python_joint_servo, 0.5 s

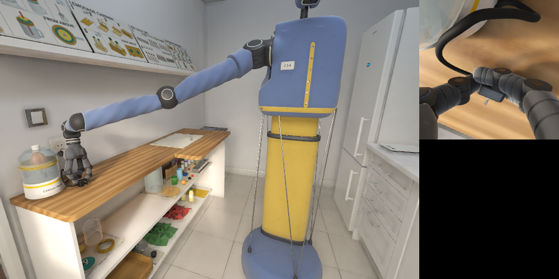R joints 54 37 46 19 41 -83 66, 750 -942 887, 15 22 -96, -93 -31 -22, 11, tips 0 -22 175, 15 -11 168, -15 32 178. Torso joints 911. Base. Camera 1275 29 1328, -87 -41 -26, -42 91 0
arm.servo_j([0.949, 0.651, 0.799, 0.339, 0.724, -1.447, 1.159])
arm.gripper.move(0.011)
arm.move_thumb(0.000, -0.022, 0.175)
arm.move_index(0.015, -0.011, 0.168)
arm.move_middle(-0.015, 0.032, 0.178)
torso.move(0.911)
base.move(0.000, 0.000, 0.000)

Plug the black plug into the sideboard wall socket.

arm.servo_j([0.898, 0.617, 0.720, 0.499, 0.900, -1.593, 1.023])
arm.gripper.move(0.000)
arm.move_thumb(0.000, 0.006, 0.162)
arm.move_index(0.015, -0.014, 0.167)
arm.move_middle(-0.015, -0.001, 0.168)
